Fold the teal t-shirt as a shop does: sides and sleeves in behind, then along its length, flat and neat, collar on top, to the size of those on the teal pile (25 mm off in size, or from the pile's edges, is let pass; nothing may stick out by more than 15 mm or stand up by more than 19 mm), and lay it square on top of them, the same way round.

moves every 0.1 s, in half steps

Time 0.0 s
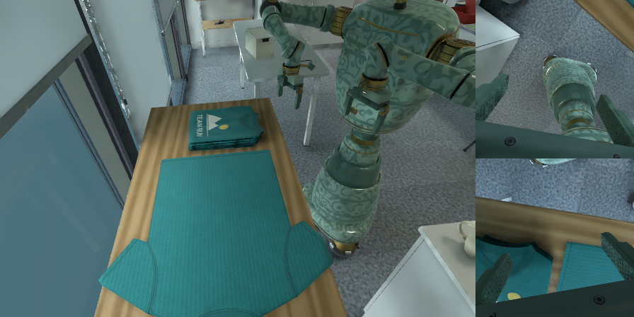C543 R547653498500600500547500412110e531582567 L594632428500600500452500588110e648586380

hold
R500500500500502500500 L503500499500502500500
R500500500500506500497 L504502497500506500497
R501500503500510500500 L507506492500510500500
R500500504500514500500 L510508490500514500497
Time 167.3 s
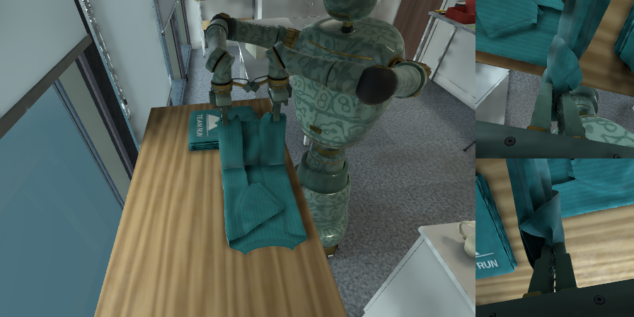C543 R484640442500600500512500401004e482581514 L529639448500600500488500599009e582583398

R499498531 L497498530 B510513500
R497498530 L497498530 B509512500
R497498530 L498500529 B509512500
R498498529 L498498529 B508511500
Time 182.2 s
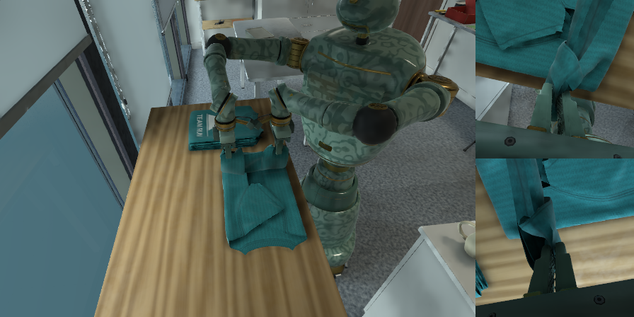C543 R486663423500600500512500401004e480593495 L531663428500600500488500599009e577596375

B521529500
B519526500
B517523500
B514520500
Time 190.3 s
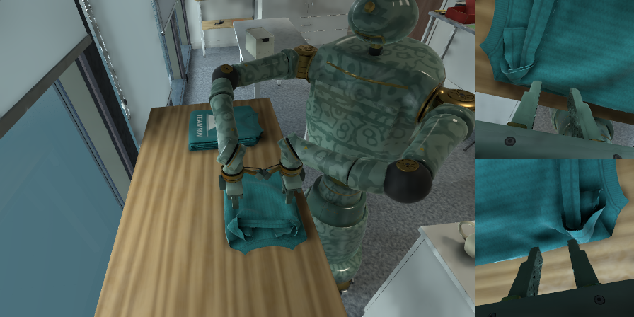C543 R492683388500600499511499401033e487605456 L536683393500600499487501599033e587611344

R505520503494504499496 L498520499494496499496
R505526503494506499500 L497524496494494499500
R505528503494506499496 L497528496494494499496
R505528503493506501500 L498528499494494499500
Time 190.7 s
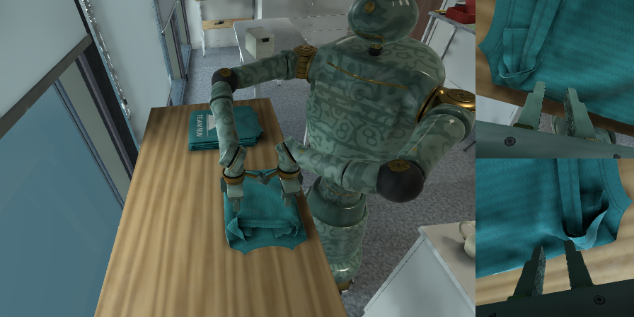C543 R493689389500600495507495400025e486608459 L535689393501600495483505598026e585613347

R505526503493508501497 L498528499493494501496
R505526503493508501500 L498528499493492501500
R505528503494506499496 L498528499494494499497
R503528502494506499500 L497528496492494498500
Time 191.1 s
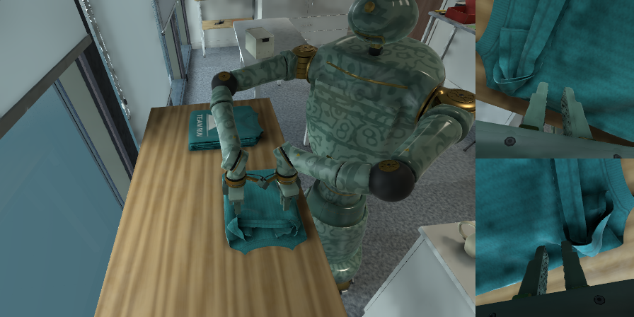C543 R493695389500600490502490401018e485613461 L535695392503599490478510597019e583616349

R505528503494506499497 L497528496492494498497
R505526503493506501500 L498526499494494499500
R505524503493506501500 L498522499496494500500
R503516502 L498516499496496500500
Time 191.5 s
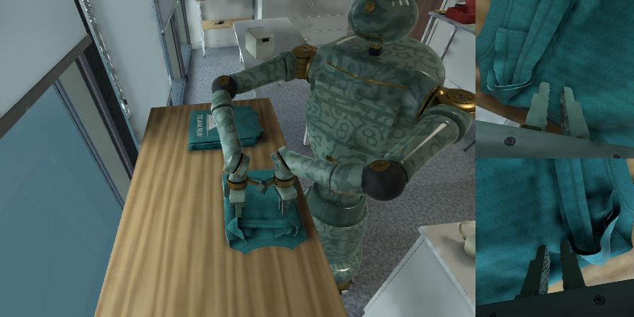C543 R494700389499599486498486401015e485617463 L534700392504599486474514596016e581618352

R501510503498502499500 L501512498497496501500
R501504503498502499500 L501506498
R502502501500502500497 L500500500500500500500
hold
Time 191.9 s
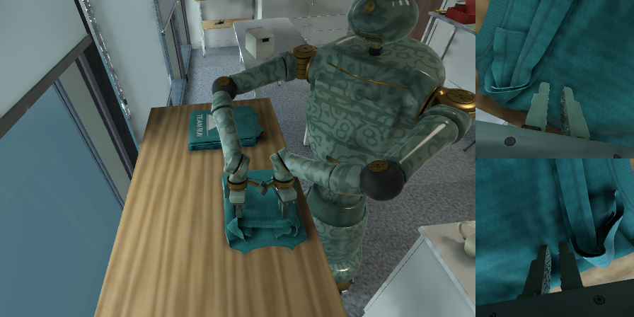C543 R494701390500599485496485401012e485618463 L534701392504599485473515595016e580619353

R500498500
hold
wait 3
R502504501 L502504501
R502506501 L502508501
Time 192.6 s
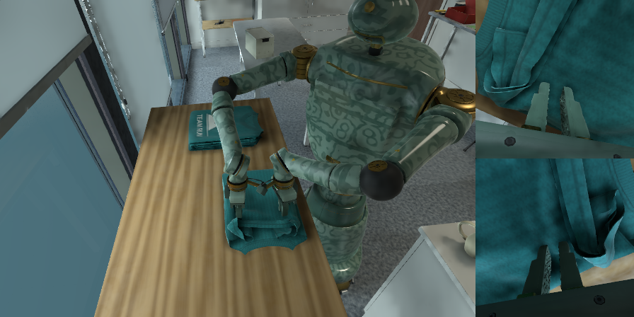C543 R494702390500599485496485401012e485618463 L534702392504599485473515595016e580620353

R500506500
R500502500 L500500500500500500497
hold
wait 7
L502502501
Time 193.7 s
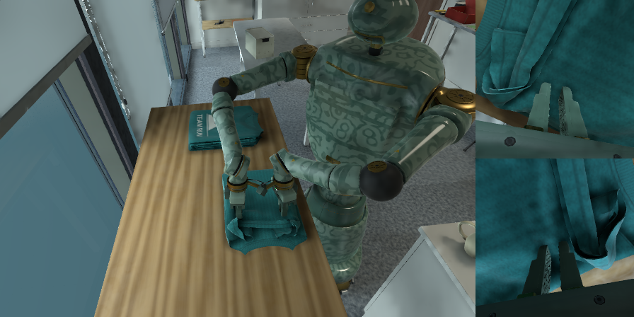C543 R494702390500599485496485401012e485618463 L534702392504599485473515595013e580620353

R502502501
L500502500
hold
R500500500
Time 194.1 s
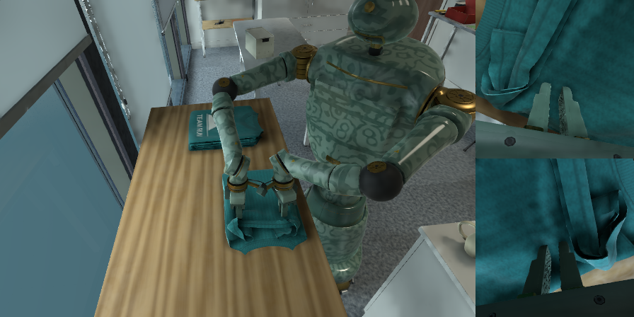C543 R494703390500599485496485401012e485619463 L534703392504599485473515595013e580620353

hold
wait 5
R500500500 L502502501
R500502500
L500502500
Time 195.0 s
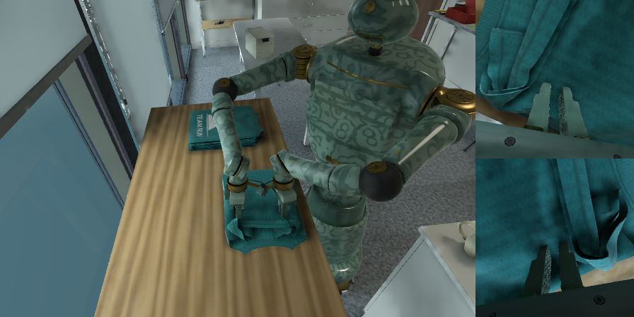C543 R494703390500599485496485401012e485619463 L534703392504599485473515595013e580621353

R502502501
hold
L502500501
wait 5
R500500500 L500502500
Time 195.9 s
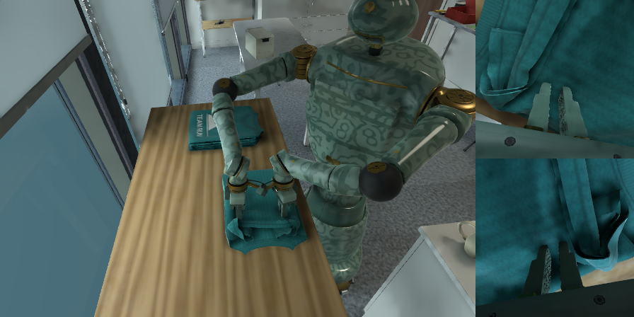C543 R494703390500599485496485401012e485619463 L534703392504599485473515595013e580621354

R500502500
L500502500
hold
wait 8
R500502500
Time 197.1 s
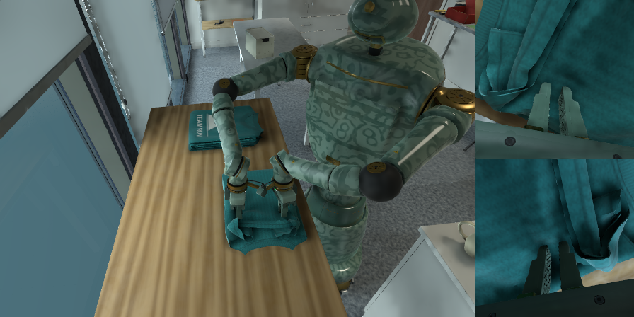C543 R494704390500599485496485401012e485619463 L534704392504599485473515595013e580621354

R500504500499500502506 L503502499500500500506
R501504498
R502502497500500500505 L502500497500500500504
R500500496 L502500497502500501500
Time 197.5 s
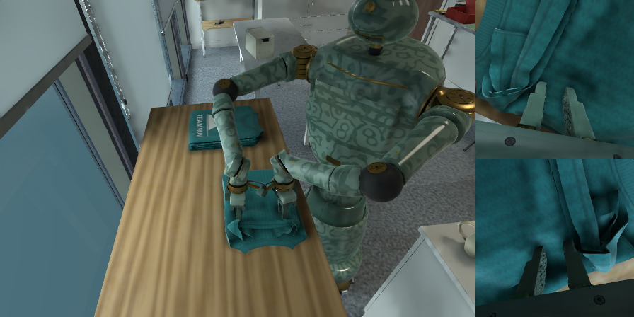C543 R494704389499599485496485401022e485619462 L534704391504599485473515595022e580621353

R500502496503500499505 L503500495502500501505
R501502494 L501500494
R500500496503500499504 L501500494502500501505e505508496
R500500496 L503502495e508510493
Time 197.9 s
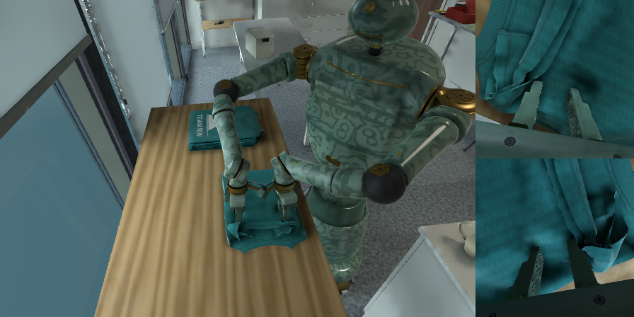C543 R494704388500599487496487401031e486619460 L534703390504599487473514595032e582621352

R500502496500500500505 L503502495502500501504
R501502494 L503500495
R500500496502500501504 L503500495500500500505
R499500493
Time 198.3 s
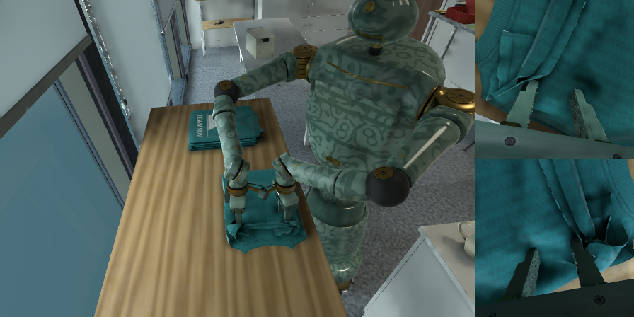C543 R494704387500599487496487401040e487619459 L535703389503599488473513595041e583622350

R501502494502500501505 L502502497503500499504
R500502496503500499500 L503502495
R500502496503500499505 L503502495502500501505
R501500494 L501500494502500501500
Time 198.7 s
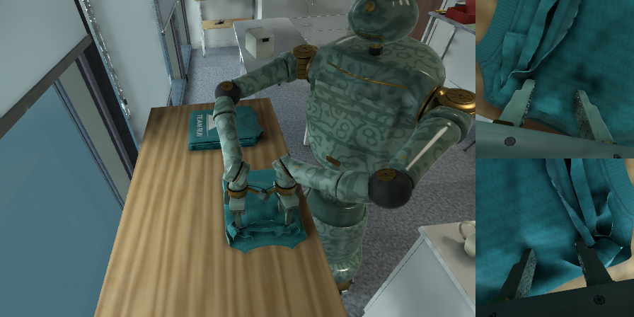C543 R494704386500599489496489401050e488619457 L535703388503599489473512596050e584622349

R500502496500500500504 L503500495502500501504
R498502495500500500500 L503502495
R500502496502500501505 L503502495500500500505
R501500494 L501500494501500498500
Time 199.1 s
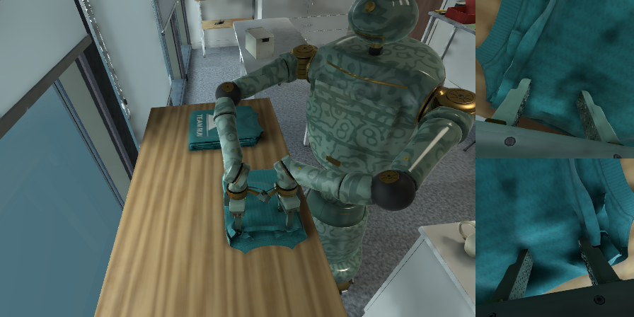C543 R494704385500600490496490401058e488619456 L535703387502599490473510596059e585622348

R500502496502500501505 L501500494503500499504
R498502495 L503502495
R500502496 L503502495
hold
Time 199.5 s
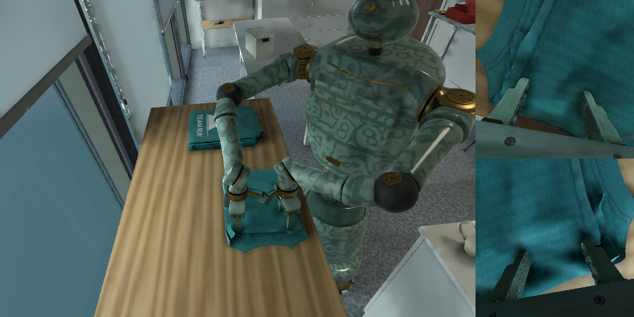C543 R494704384499600491496491400063e489619454 L536703386502600492473509596063e586623347

R501500498500500500497
R501500498500500500496
hold
R500502500498500499503
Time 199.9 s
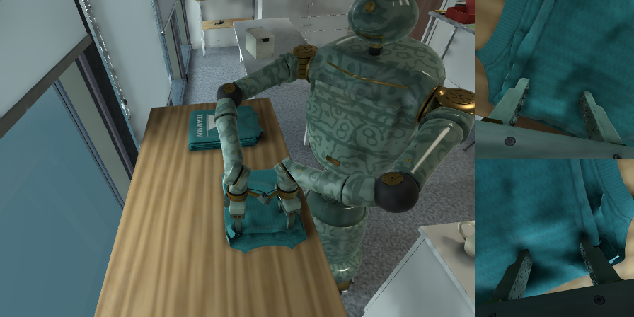C543 R494704384499600492496492400060e489619454 L536703386502600492473509596063e587623347

hold
hold
hold
hold
R498502499500502500504 L501500498500498500503
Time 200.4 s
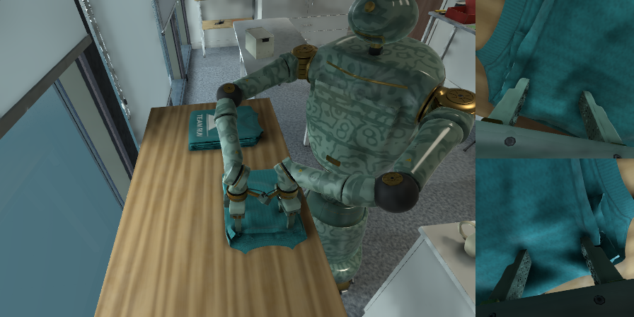C543 R494704383500600491496491400066e489620454 L536703386502600492473508596063e587623347

R497502496502506501507 L504500497500494500506
R497502496503508499500 L505502496502492501500
R497502496503506499503 L504502497502494501504
R497502496500506500500 L504502497500494500500
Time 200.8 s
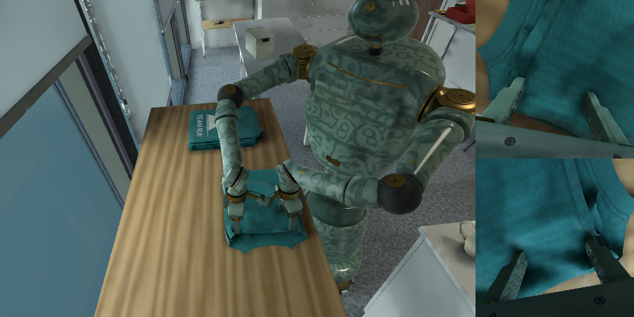C543 R494704383500600493492493401072e490620452 L536703385502600493469507595073e588623346

R497502498500506500503 L504500497500494500503
R497500498500506500500 L505502496500492500500
R497502496502508501503 L505502496502492501503
R497502496502508501500 L505502498502494501500
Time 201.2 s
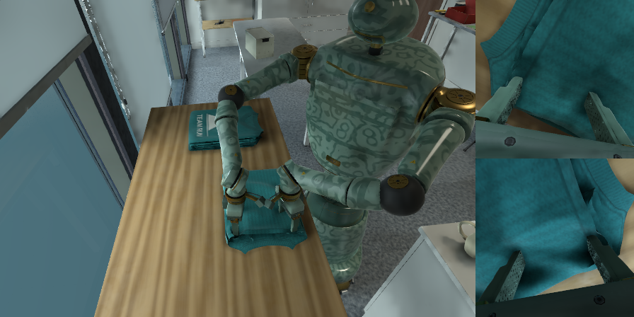C543 R493704382499600494487494401078e491620451 L537703385502600495463506593079e589623345

R497502498502506501503 L505502498500494500503
R497502498500506500500 L504502497500494500500
R496502495500506500504 L504500497500494500503
R496502495500508500500 L506502497500494500500
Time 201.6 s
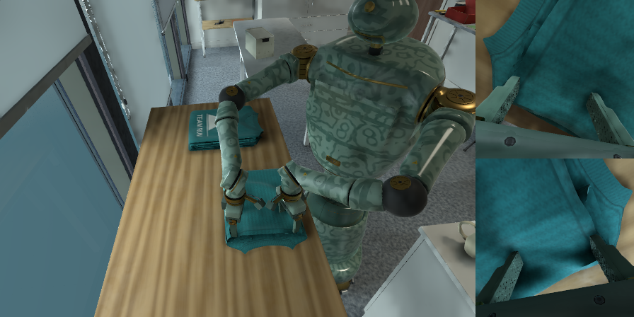C543 R492704381499600495482495402085e491620450 L538703384502600495460505591085e590623344

R497502498500508500503 L506502497500492500504
R497502498500506500500 L504502497500492500500
R497502498500506500500 L503502499500494500500
L503502499
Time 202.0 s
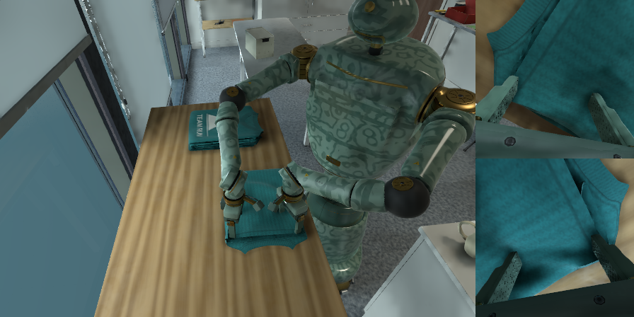C543 R491704381499600496478496403088e492621449 L539704384502600496455504589088e590623343

R498500499500502500500 L503502499500498500500
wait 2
R501502498
R501500498 L501500498
R500494500 L501494498
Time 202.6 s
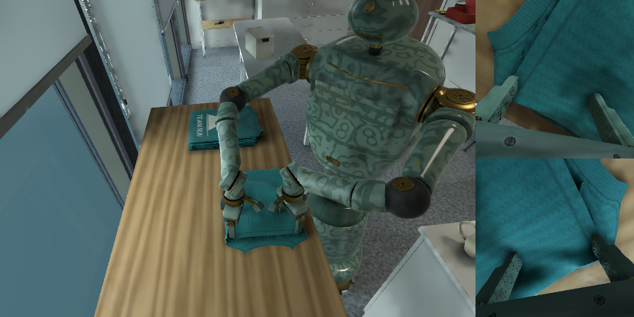C543 R491704381499600496477496403088e492621449 L539704384502600497455504589088e591623343

R500486500 L501486498
R500482500 L500482500
R500480500500498500507 L500480500500502500507
R501478503500492500500 L502478497500510500500
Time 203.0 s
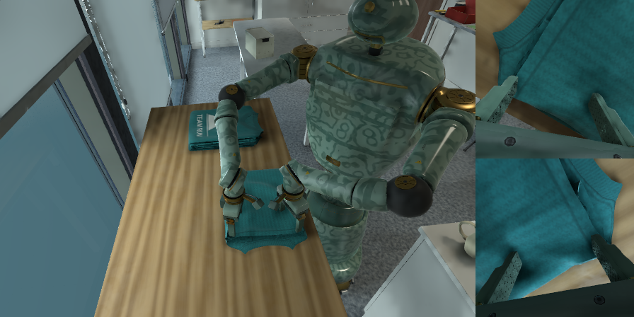C543 R491701381499600496478496403089e491618450 L539700384502600496455504589096e591620343

R503474506500484500513 L502474492500518500507
R504472509500478500500 L502472492500520500500
R504472509500478500508 L501472494500522500508
R503472506500478500500 L500472491500522500500
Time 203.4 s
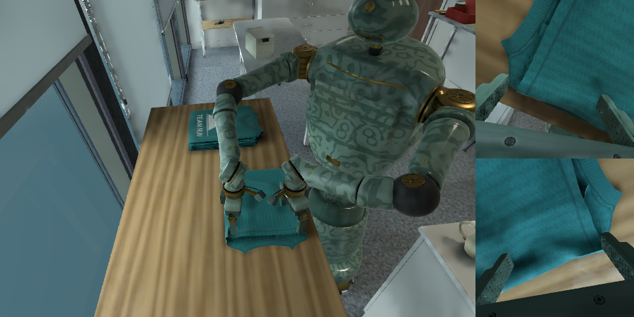C543 R492696382500600496490496401110e490614452 L539696382501600496466504594110e592617341

R503474506500480500500 L500474491500520500500
R503484504500486500500 L501484494500512500500
hold
R502498501 L500498500
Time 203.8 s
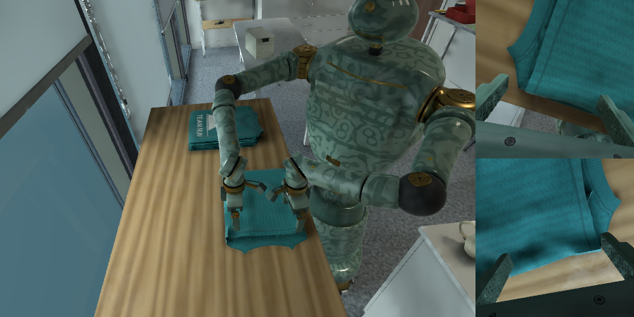C543 R492692383500600496502496400110e489612453 L539691381500600496478504597110e593615340

hold
L502498501
R500490500e502492501 L502490501e498488503
R500474500e506476501 L502474501e501468507
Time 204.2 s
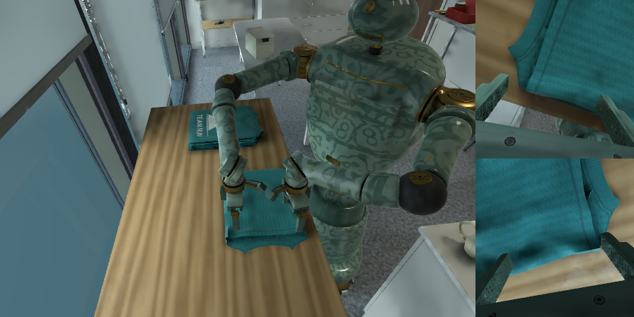C543 R492690383500600496502496400110e489611453 L539690380501600496477504597110e593614340

R502456501499500502500e511458501 L501458503e501450510
R503446504e512448502 L501448503e503442511
R502446501e513448501 L502446501e505444512
R500450500e514452499 L500450500e506448510
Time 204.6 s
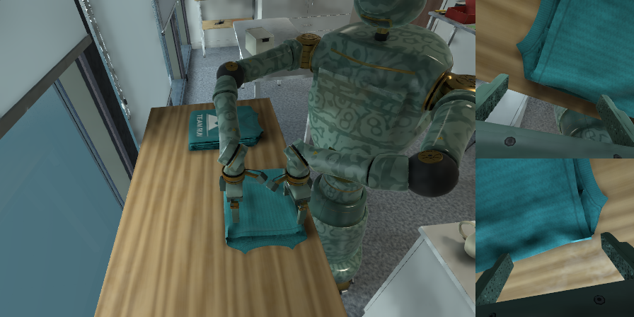C543 R492679383500600495502495400110e491601453 L539679381500600496477504597110e594602342

R500456500e514454499 L502456501e506452510
R500454500e513454498 L502454501e504452509
R502456501e512456500 L502456501e504454509
R502460501e512458500 L500458500e504456509
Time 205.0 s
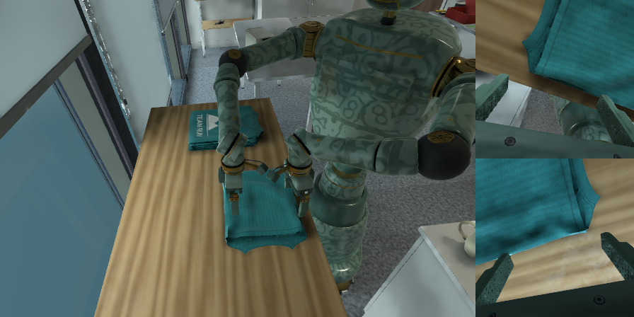C543 R493670383500600495502495400110e494591453 L539670381501600496477504597110e595592344

R500464500e513460498 L500462500e504458509
R500472500e514468496 L500472500e502466508
R500486500501500498500e508482498 L502488501
R502498501
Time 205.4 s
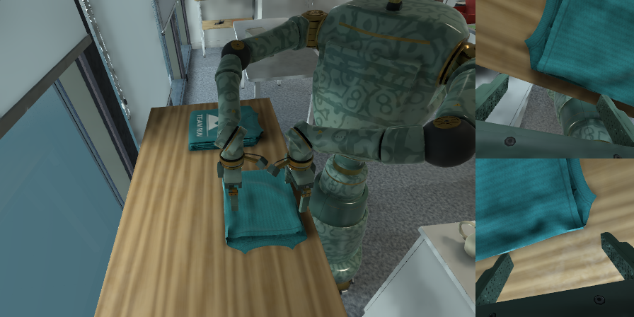C543 R493666383500600496502496400110e496585452 L539665381501600496477504597110e596585345

hold
hold
hold
hold
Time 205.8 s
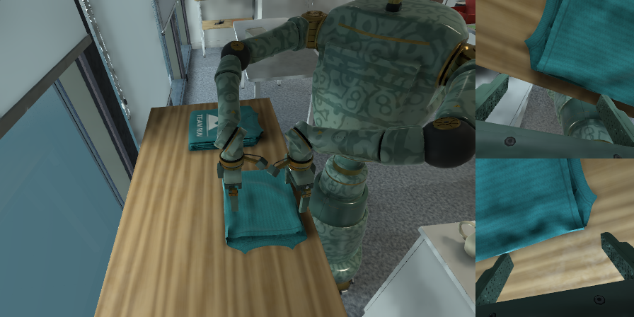C543 R493666383500600496502496400110e496585452 L539665381500600496477504597110e596586345

B496503496
B489507487
B481513477
B474519468
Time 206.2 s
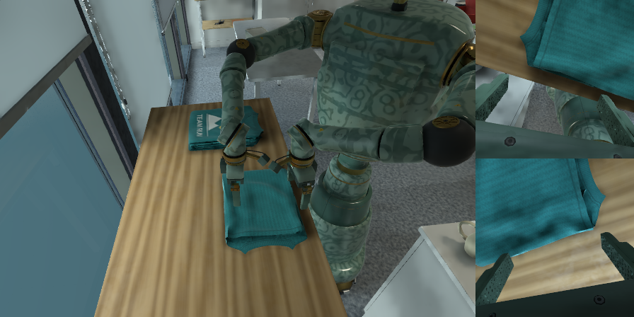C543 R495666389500600496497496400110e501585457 L542665385501600496482504598110e597586347

B468525461
B462529454
B458532449
B457533446
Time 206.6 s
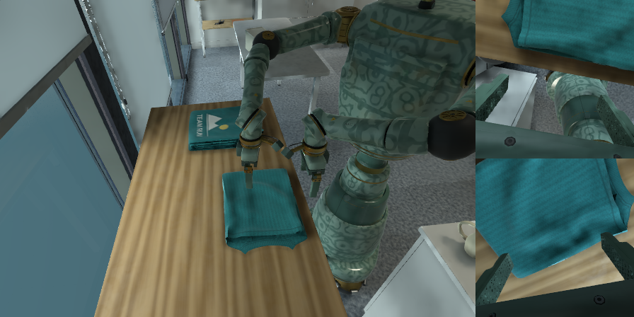C543 R508666407500600496483496401110e521585473 L553665397500600496496504600110e602586351

B456534446
B457533447
B459531450
B464527455
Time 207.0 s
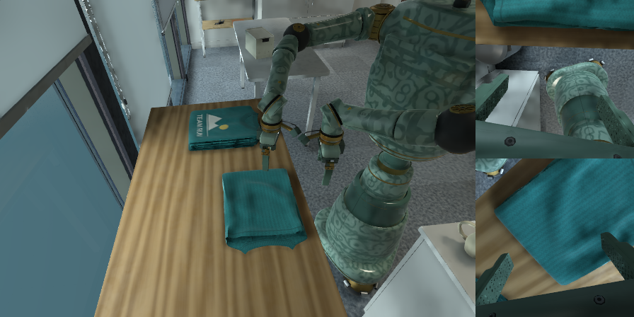C543 R522666424499600496470496405110e547585488 L566665407499600496509504599110e608586355

B469523462
B475518470
B482513479
B491507489
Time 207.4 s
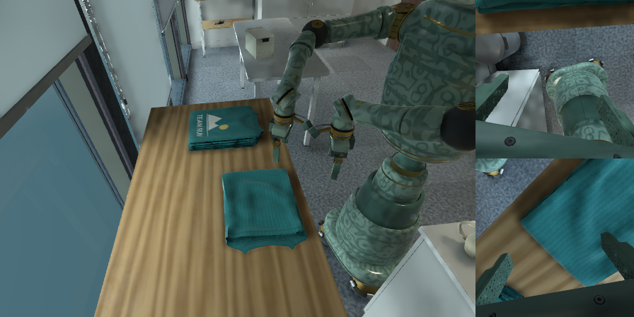C543 R534665434498600496461496408110e564585495 L576665413499600496519504598110e612586357

hold
hold
hold
hold
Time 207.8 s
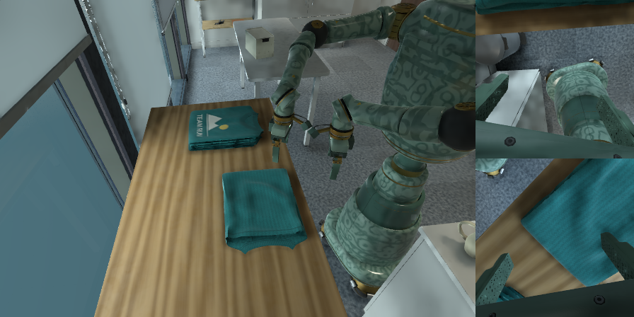C543 R533666434499600496461496408110e565585496 L575665413499600496519504598110e613586357

hold
hold
hold
L502500497499502502500
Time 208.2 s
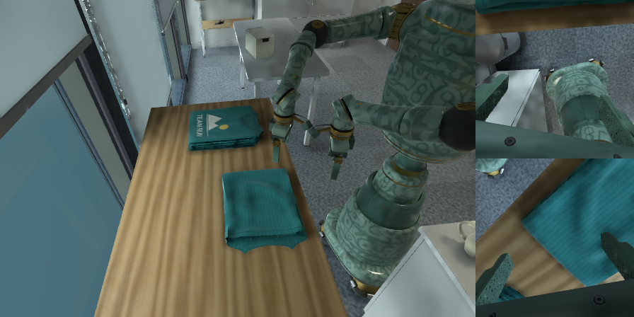C543 R533666434499600496461496408110e565585496 L575665413499600496519504598110e613586357

L502500492498506503500
L502500488499510506500
L503502483498514508500
L504506477497520510500
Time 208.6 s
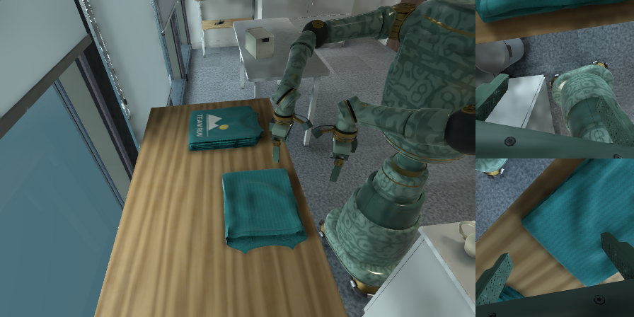C543 R533666434499600496461496408110e565585496 L575666410493600495527507596110e614586355

L504508472494522510500
L502510471495524513500
L502512471495524513500
L501514473495524513500
